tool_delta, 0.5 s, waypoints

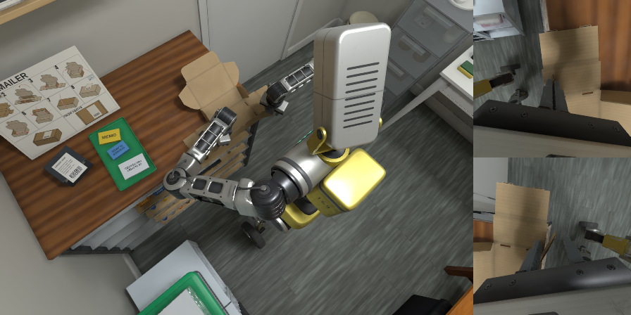R 209 1001 602, 10 97 21, 88 1 -48, 42. L -42 1014 445, -22 98 -5, -31 -2 95, 2. Base. Camera 1921, 4 94 35, 100 -5 0

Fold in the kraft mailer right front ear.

R509476517501499498458 L500500501499502500498 B500500500
